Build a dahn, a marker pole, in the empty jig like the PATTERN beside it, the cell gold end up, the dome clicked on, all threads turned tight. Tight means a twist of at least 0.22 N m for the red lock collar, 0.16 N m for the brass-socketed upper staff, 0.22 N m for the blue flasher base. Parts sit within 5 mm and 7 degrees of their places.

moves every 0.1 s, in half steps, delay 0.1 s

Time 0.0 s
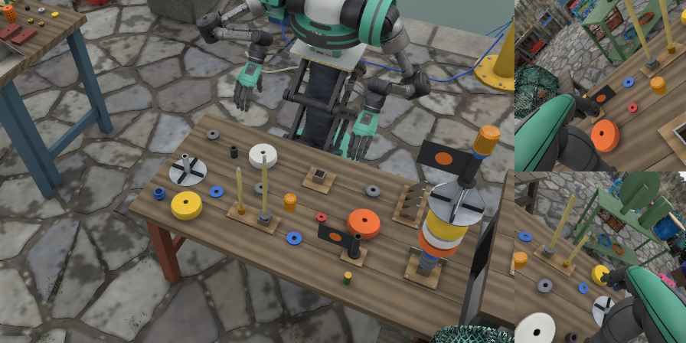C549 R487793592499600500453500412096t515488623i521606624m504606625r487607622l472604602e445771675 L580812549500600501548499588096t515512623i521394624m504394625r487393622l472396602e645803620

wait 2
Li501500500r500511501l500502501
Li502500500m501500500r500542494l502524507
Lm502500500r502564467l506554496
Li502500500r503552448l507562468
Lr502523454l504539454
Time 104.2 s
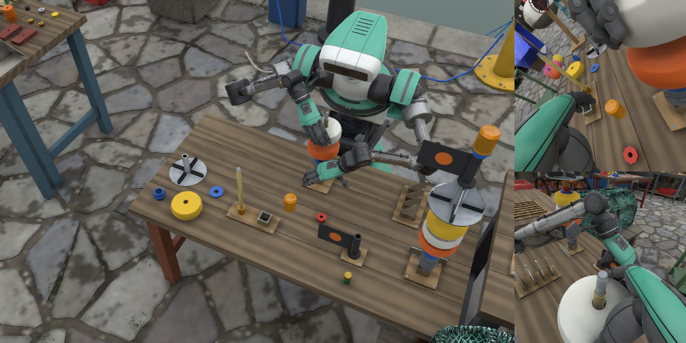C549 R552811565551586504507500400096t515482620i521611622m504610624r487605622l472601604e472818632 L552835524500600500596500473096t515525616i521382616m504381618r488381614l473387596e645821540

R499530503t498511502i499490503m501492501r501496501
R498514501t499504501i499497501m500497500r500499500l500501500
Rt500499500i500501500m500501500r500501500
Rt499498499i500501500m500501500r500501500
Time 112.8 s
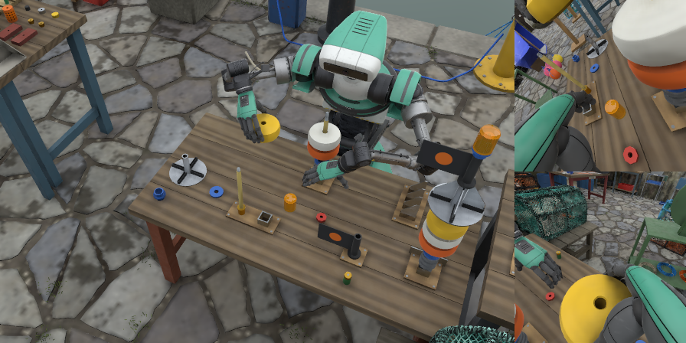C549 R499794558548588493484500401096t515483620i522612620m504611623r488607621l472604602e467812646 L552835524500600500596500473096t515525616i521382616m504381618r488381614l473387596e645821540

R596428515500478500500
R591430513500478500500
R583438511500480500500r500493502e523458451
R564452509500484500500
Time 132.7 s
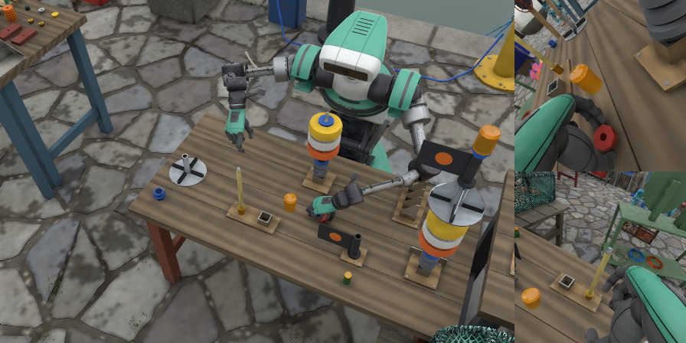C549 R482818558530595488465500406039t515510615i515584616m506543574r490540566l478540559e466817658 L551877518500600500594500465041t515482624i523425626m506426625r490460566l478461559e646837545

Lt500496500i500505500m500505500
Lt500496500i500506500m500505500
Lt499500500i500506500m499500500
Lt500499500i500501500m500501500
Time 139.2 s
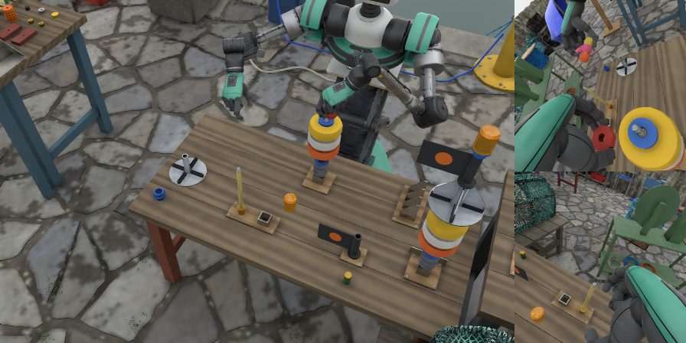C549 R482778558530594488465499406039t515510615i515584616m506543574r490540566l478540559e479779657 L553777553500600500600500508031t516477624i524432626m506432625r490457556l478459551e640783560

hold
L500500513
L498506532
L495510545503500501500
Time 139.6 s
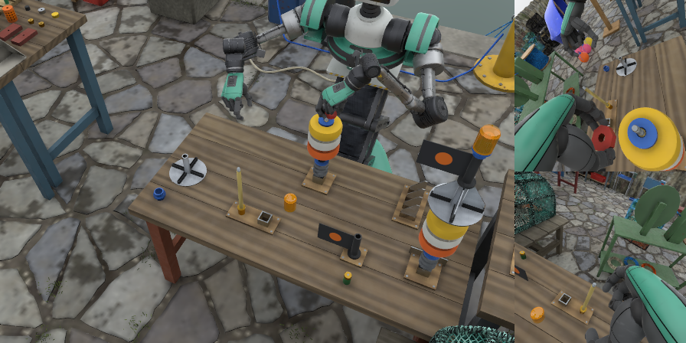C549 R482778558530595488465499406039t515510615i515584616m506543574r490540566l478540559e479779657 L553777554500600500600500507031t516478624i524432625m506431625r490457556l478459551e640783560

L495512549
L497514539
L500518522
L500520509
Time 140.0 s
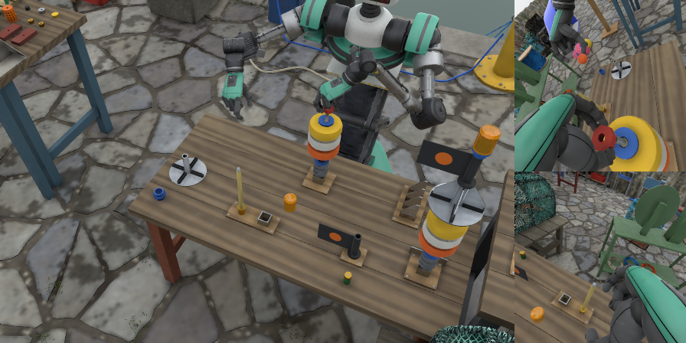C549 R482778558530594488465499406039t515510615i515584616m506543574r490540566l478540559e479779657 L552780564500600501600500507031t516478624i524432625m506431625r490457556l478459551e640787561

L499520503
L500522500
L500526500
L501526502
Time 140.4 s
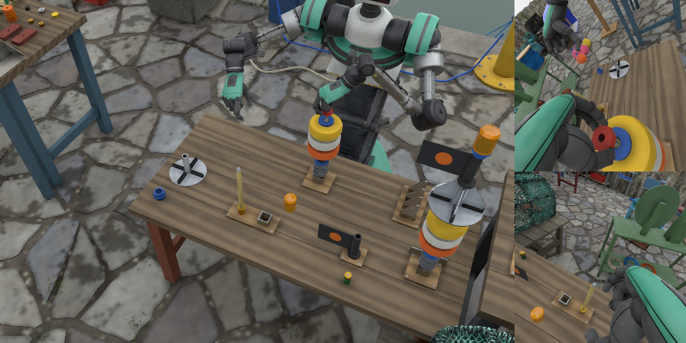C549 R482778558530594488465499406039t515510615i515584616m506543574r490540566l478540559e479779657 L552785565500600501600500508031t516478624i524432625m506431625r490457556l478459551e642789562

L501526502
L500518500
hold
hold
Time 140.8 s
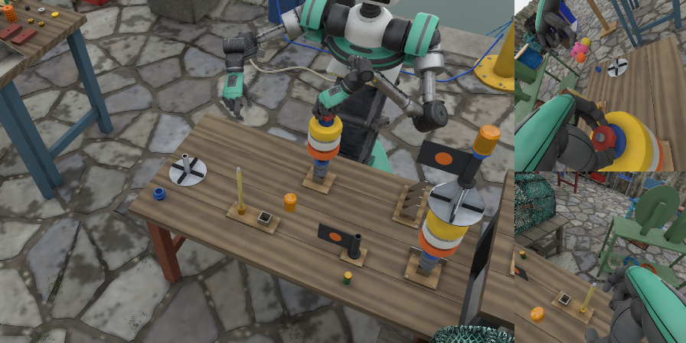C549 R482778558530595488465499406039t515510615i515584616m506543574r490540566l478540559e479779657 L552790565500600501600500507031t516478624i524432625m506431625r490457556l478459551e643792563

L500500500500506500500
L501500502500534500500t499485497
L501500502500566500500m501507498
L501500502501588497500t499486497
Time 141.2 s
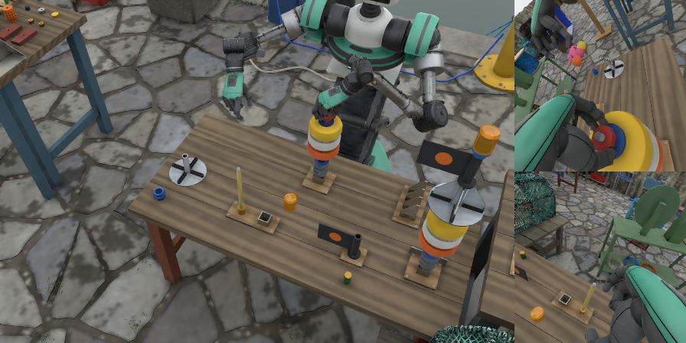C549 R482777558530595488465499406039t515510615i515584616m506543574r490540566l478540559e479779657 L552790565500600501600500497031t516478624i524432625m506431625r490457556l478459551e643791563

L500500500501600497500t499485497
L501500502502608499500t500483496i498507498m500508497e451462491
L503500501500610500500t500482496i498508498m500509497e460432482
L503498501500608500500t500481495e461408479
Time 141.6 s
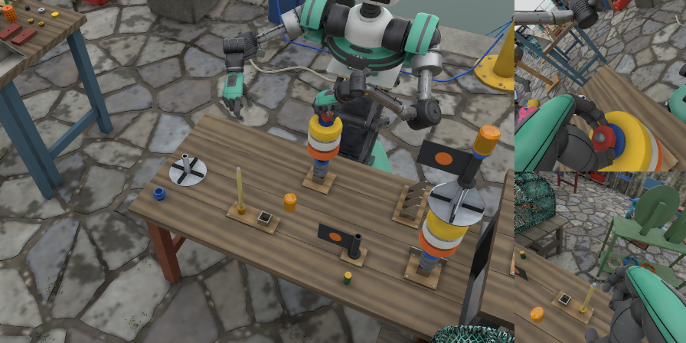C549 R482778558530595488465499406039t515510615i515584616m506543574r490540566l478540559e479779657 L552790565501600501573500432031t516478624i524432625m507431625r490457556l478459551e635786562

L503498501502606499500e454400487
L502498499502606499500e445402500
L502498499500604500500e438400510
L503498501500596500500e449394518
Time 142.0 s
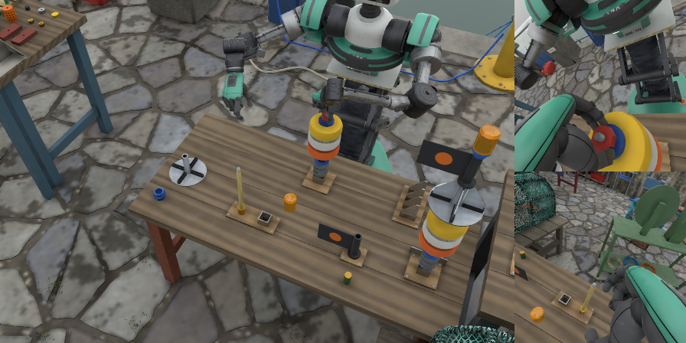C549 R482778558530595488465499406039t515510615i515584616m506543574r490540566l478540559e479779657 L552790565501600500492500400031t516478624i524432625m507432625r490457556l478459551e622761560

L504498498501580497500t500486497i499506499m500507498
L504498498501550497500t500495499i500502499m500502499
L502498499500514500500t500501500i500499500m500499500e494466510
L502498499501470502500t500501500i500499500m500499500
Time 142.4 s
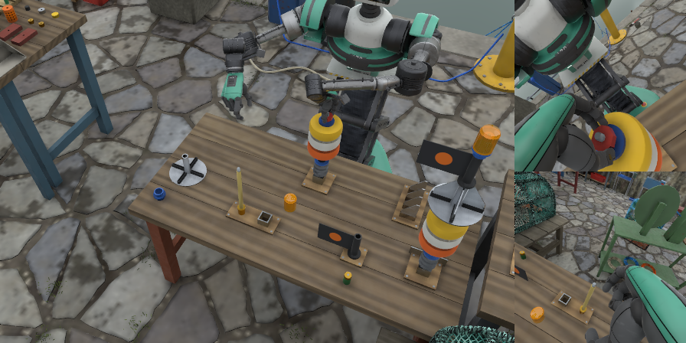C549 R482778558530594488465499406039t515510615i515584616m506543574r490540566l478540559e479779657 L552790565501600500448500415031t516478624i524431625m507431625r490457556l478459551e616747564

L502500499499432503500t500502500i500498500m500498500e548496479
L500500500498410501500t500502500i500497500m500498500
L500500500499398503500t500505500i500494500m500494500r500501501l500501501e590496474
L500502500501392502500t500508500i500490500m500489499r500500503l500501504
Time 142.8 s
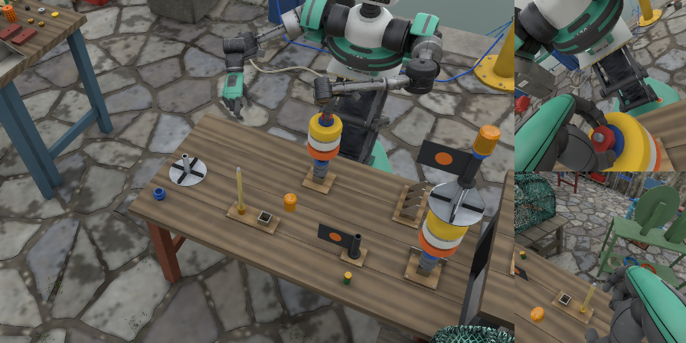C549 R482777558530594488465499406039t515510615i515584616m506543574r490540566l478540559e479779657 L552790565501600499486500401037t515481624i524429625m507428626r490457556l478459551e625745561

L500500500501392502500t500506500m500491500r500501504l500501503e606488488
L501500502499392503500m500495500r500503504l501501506
L501500502497392504500i500498500r500502506e597464508
L501502502499392503500m500501500l501501504
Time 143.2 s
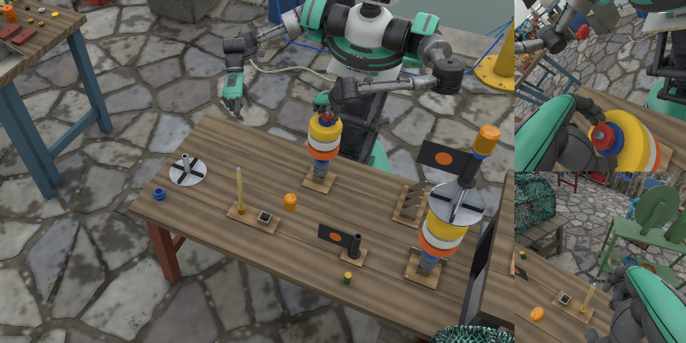C549 R482778558530594488465499406039t515510615i515584616m506543574r490540566l478540559e479779657 L552790564501600500569499427053t515487624i524420625m507418625r490459561l478460556e650740559

L500500500499392503500e563438529
L498498501499400503500r500500502
L499498503499410503500e515414544
L501498502499416503500
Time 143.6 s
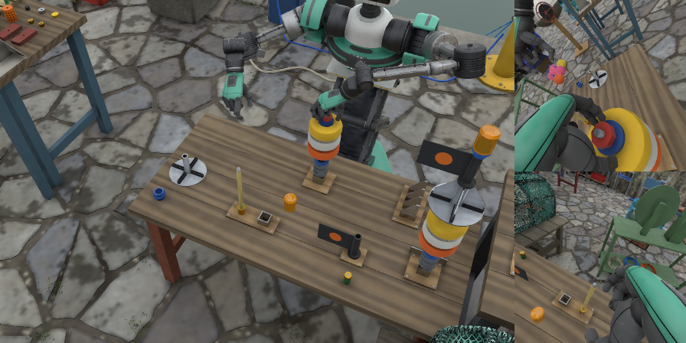C549 R482778558530594488465499406039t515510615i515584616m506543574r490540566l478540559e479780657 L552790564501600500599499486054t515488624i524419625m507419625r490460565l479461559e659730564

L501498502499416503500r500500501
L500498500498416501500e462428550
L502498499497410499500e457466521
L500498500498402501500e450502493
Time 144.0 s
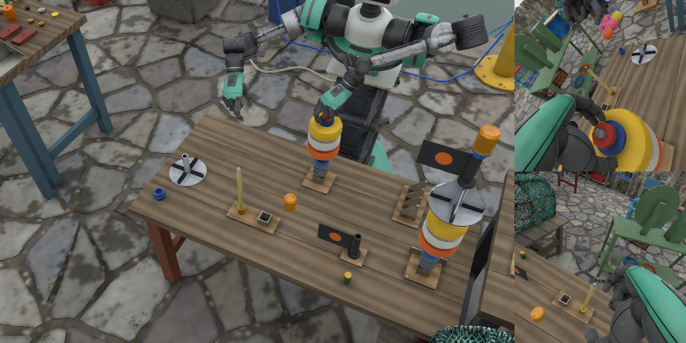C549 R482778558530594488465499406039t515510615i515584616m506543574r490540566l478540559e479779657 L553790565500600501589500547054t515488624i524419625m507419625r490460566l479461559e655712574

L500498500496396502500
L500498500498394501500
L496496502498394501500e403490521
L497498504498394501500e406526495
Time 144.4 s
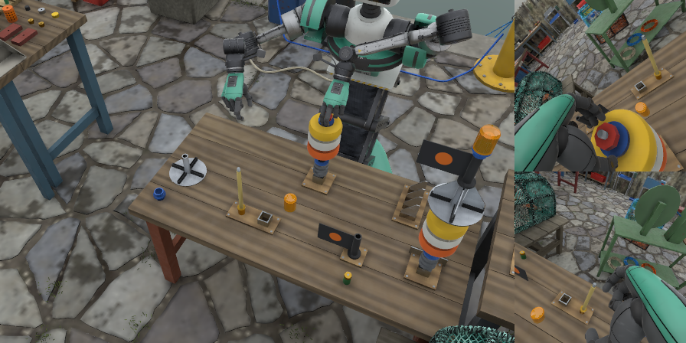C549 R482778558530595488465499406039t515510615i515584616m506543574r490540566l478540559e479779657 L553790564499600501533500594054t515488624i524419625m507419625r490460566l479461559e641709576

L500500504500392500500e411540490
L502502504502392499500t500498500i500502500m500502500
L500500504502394499500t500495500i500505500m500505500
L498498505502394499500e429528515
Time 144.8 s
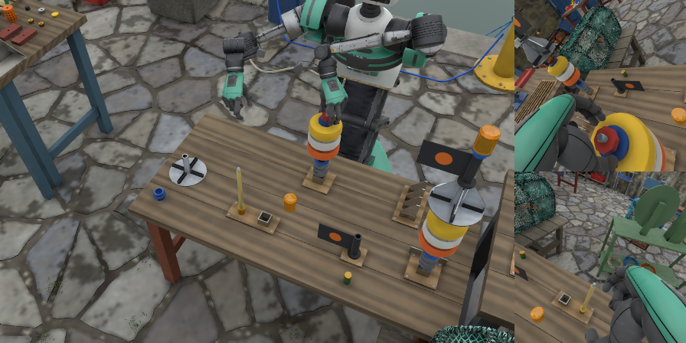C549 R482778558530595488465499406039t515510615i515584616m506543574r490540566l478540559e479779657 L553790565499600500447500585052t515487624i524420625m507420625r490460566l479461559e618716577

L498500505500394500500t500495500i500505500m500505500e442546499
L499500503500396500500t500496500i500505500m500505500e456562484
R502500499502500499500 L503504501502408499500t500496500i500505500m500505500e458514518
L503502501502420499500t499496500i500505500m500505500
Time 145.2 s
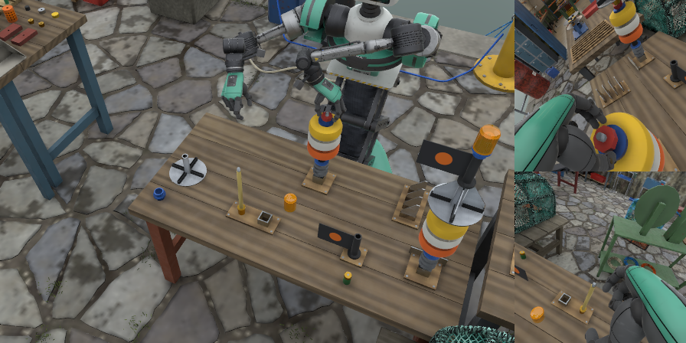C549 R482778558530595488465499406039t515510615i515584616m506543574r490540566l478540559e479780657 L552790565499600500405500531041t516482624i524426625m507425625r490460566l479461559e610724576

L501494502498444501500t500501500i500505500m500505500
L499494503499474503500i500505500m500505500
Li500505500m500505500
Li500503500m500505500
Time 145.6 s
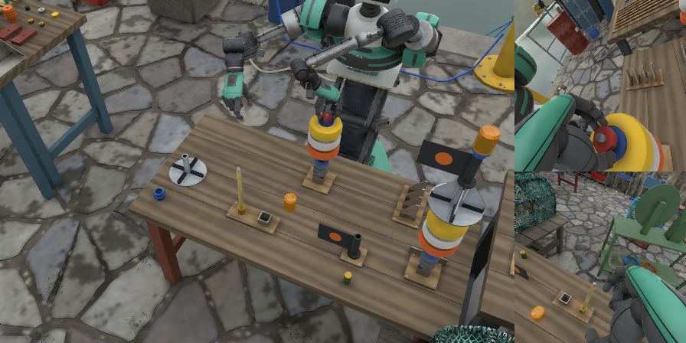C549 R482777558531594488465500406039t515510615i515584616m506543574r490540566l478540559e479779657 L552790565500600500401500489035t515482625i524432626m507432625r490460566l479461559e602717588

Lt500494499m500502499
Lt501487498i499504499m499503498r500500498l500500499
Lt501481496i499506498m499506497r500500497l500500497
L498502501t501482497i499508498m499508497l501500497
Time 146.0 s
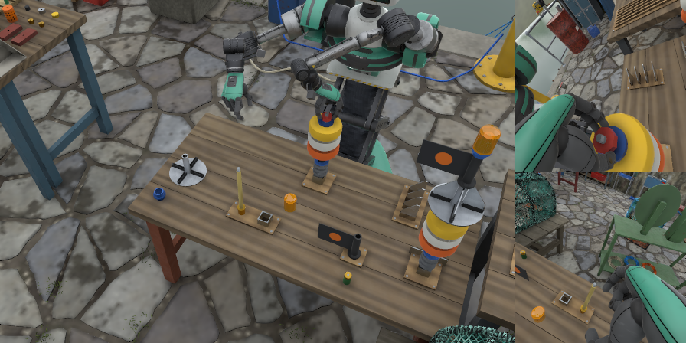C549 R482778558531594489465500406039t515510615i515584616m506543574r490540566l478540559e479779657 L552790565500600500401500489032t515481624i524434626m506433625r490460566l479461559e603717588

Lt501482497i499509498m500510497r500500497
Lr500500497l501499498
Ll500500498
Li498509497r500500497l500500498
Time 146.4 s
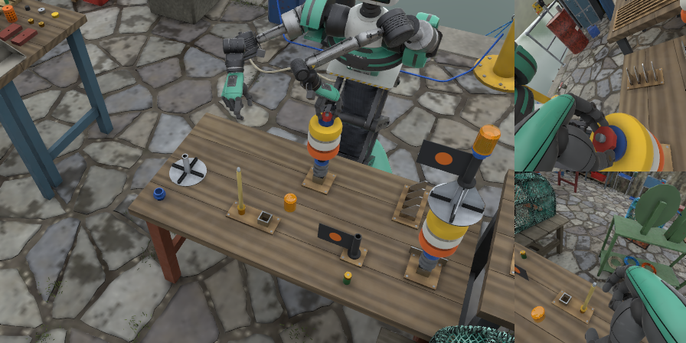C549 R482777558531594489465500406039t515510615i515584616m506543574r490540566l478540559e479779657 L552790565500600500401500489030t515480624i524434626m506434625r490460562l479460555e602718588

L500500500500506500500r500500497l500500498
L500502500502534499500e512498492
L500502500502566499500t501482496r500499498l500499498e528502471
L500502500500590500500e545508451
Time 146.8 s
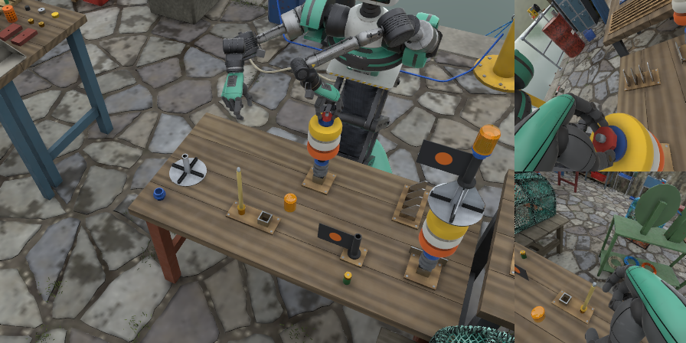C549 R482778558531594489465500406039t515510615i515584616m506543574r490540566l478540559e479779657 L552790565500600500400500500030t515480625i524434625m506434625r490460559l479460553e603717587

L499502498500604500500e555508449
L499502498500610500500t500482496m500509497r499499499l500499499
L497502499499612498500
L498502501499612498500
